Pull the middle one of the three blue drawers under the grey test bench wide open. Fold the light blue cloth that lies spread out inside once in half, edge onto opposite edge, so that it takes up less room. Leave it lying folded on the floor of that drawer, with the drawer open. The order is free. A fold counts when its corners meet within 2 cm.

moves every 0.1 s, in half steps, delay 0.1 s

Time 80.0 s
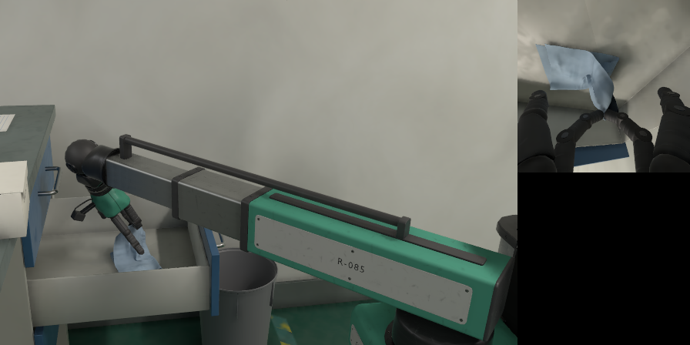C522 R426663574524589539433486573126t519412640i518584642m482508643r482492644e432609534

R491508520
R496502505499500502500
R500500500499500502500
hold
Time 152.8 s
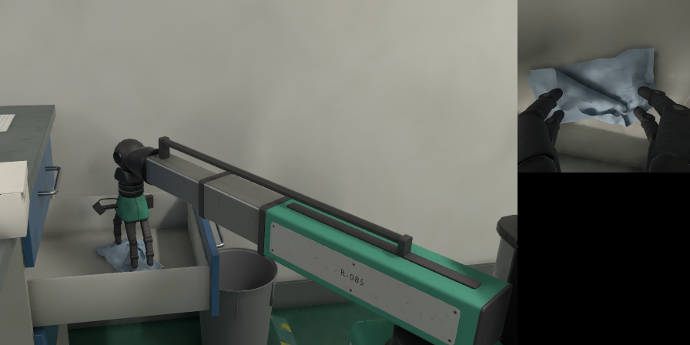C522 R428678576498600499449500586109t519433647i518558647m482556650r482429647e447618560

R498476499m500513497e500476506
Rm500511498
Rm500507498
hold
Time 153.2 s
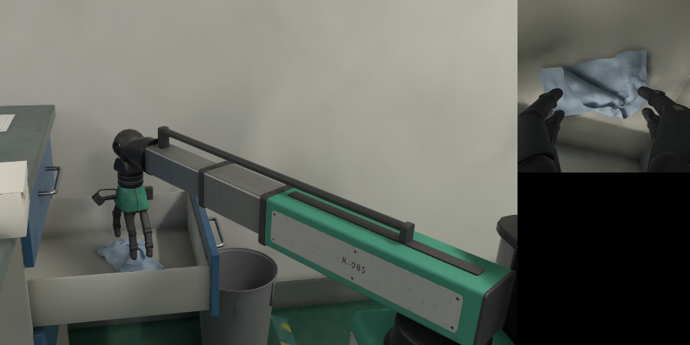C522 R428674576499600497449502586109t519433647i518558647m482570647r482429647e447612561

hold
R501500504502490501500m500501500
R501500509504478499500
R501500511505470497500
R500500513506466496500
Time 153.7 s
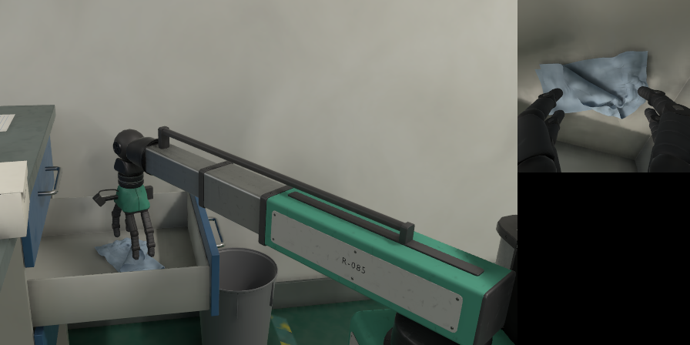C522 R428674577499600498443501582109t519433647i518558647m482572646r482429647e447612561

R500500513508464496500
R500500513508464496500
R502500513508464496500
R501500515508464496500
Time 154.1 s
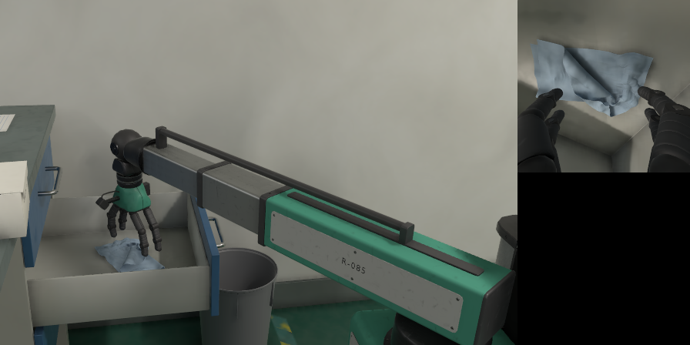C522 R428674580501600504423499564109t519433647i518558647m482572647r482429647e446612561

R502500513507464498500
R500500513507466498500
R500498513508466496500
R500498513508464496500
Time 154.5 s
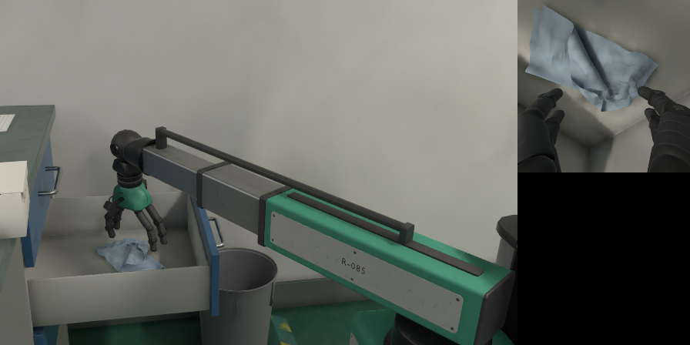C522 R429674583502600509409498540109t519433647i518558647m482572647r482429647e446612561

R502498513508464496500
R502498513506466496500
R500498513505470497500
R501498511504474499500
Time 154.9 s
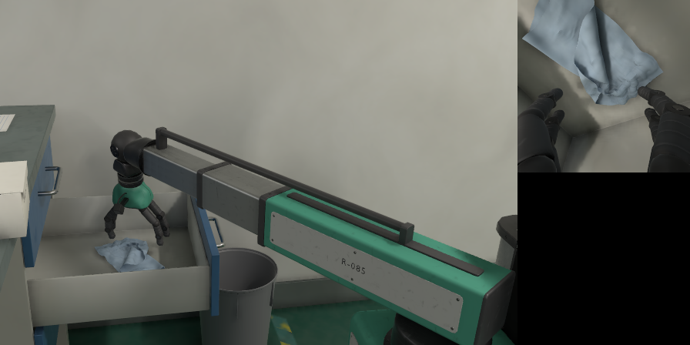C522 R429673587502599515401499514109t519433647i518558647m482572647r482429647e446612560

R501498504503486499500
hold
R500500500500500500500
hold
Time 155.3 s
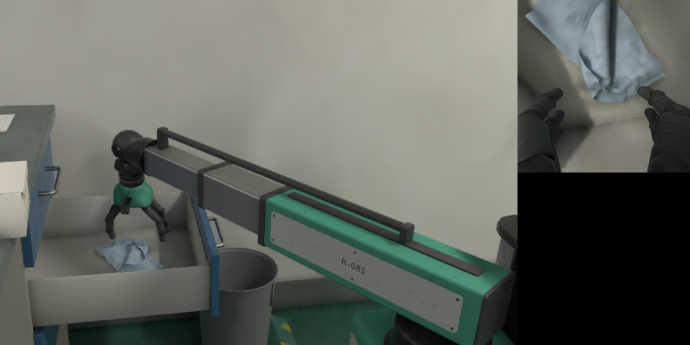C522 R429673588500598517400500502109t519433647i518558647m482572647r482429647e447612560

Rt500507500i500492500
Rt500517503i500482501
Rt500529504i500482501
Rt500529502i500486500
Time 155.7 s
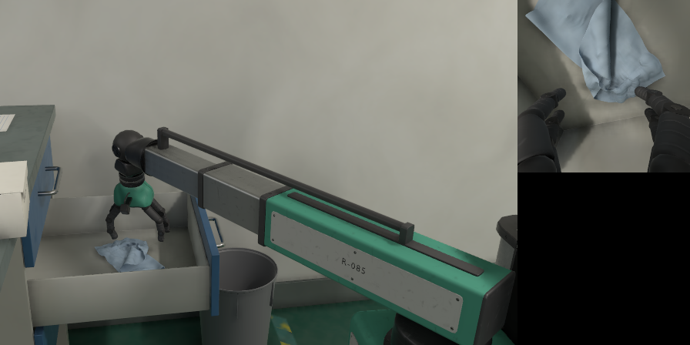C522 R429673588500599517400500502093t519441648i518550647m482572647r482429647e447612560

Rt500528499i500493499
Rt500519497
Rt500514496
Rt500506498
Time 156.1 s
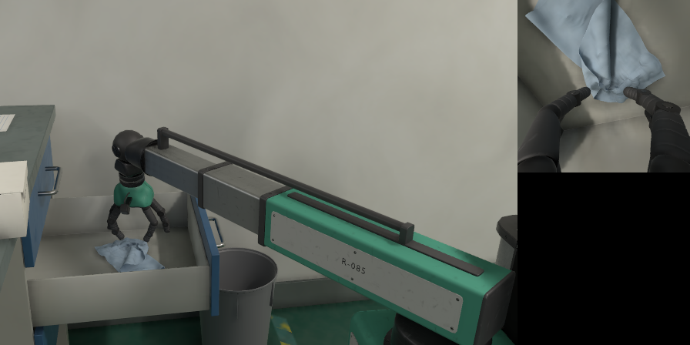C522 R429673588500599517400500502044t519476649i518536647m482572647r482429647e447612560

hold
hold
R500504500
R500516500e501518498
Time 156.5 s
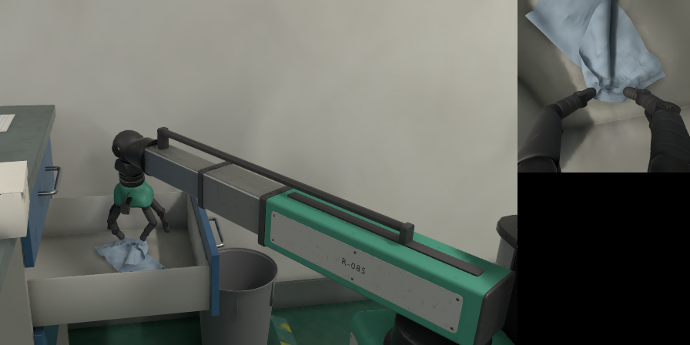C522 R429673588500599517400500502038t519482647i518536647m482572647r482429647e447612560

R500532500e501532498
R500538500e501538498
R500530500e501530498
R500514500e501514498
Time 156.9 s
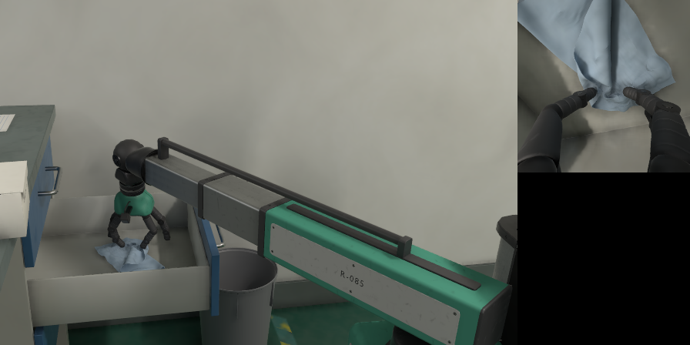C522 R429680588500599517400500502038t519482647i518536647m482572647r482429647e447618560

hold
Ri500498502
Ri500497502
Rt500498502i500496503
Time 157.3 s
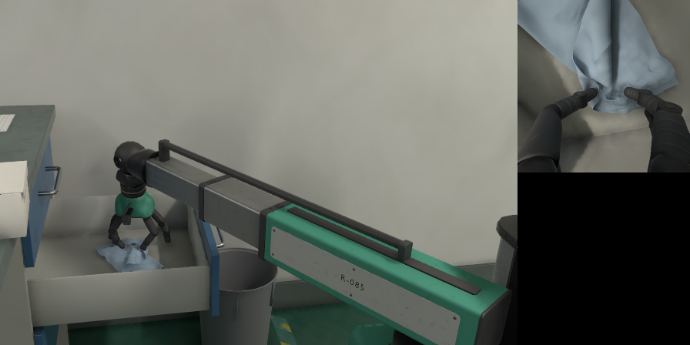C522 R429680588500599517400500502038t518484646i518537646m482572647r482429647e447620561

Rt500487501i500508502
Rt500477501i500516500
Rt500476502i500518500
Rt500471501
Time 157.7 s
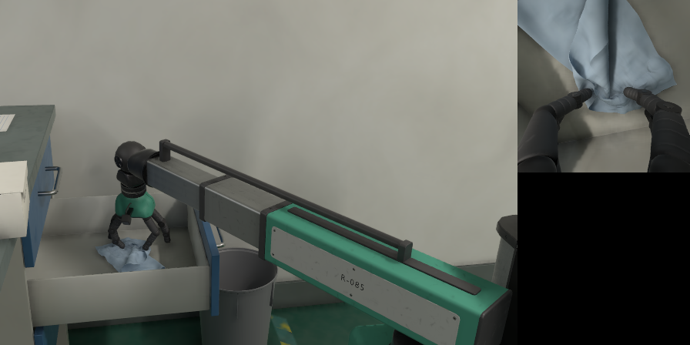C522 R429680588499599516400499502050t518473645i518539646m482572647r482429647e447620561

Rt501466500i500518499
Rt501465498i500517498
Rt501468495
Rt500497499i500511500
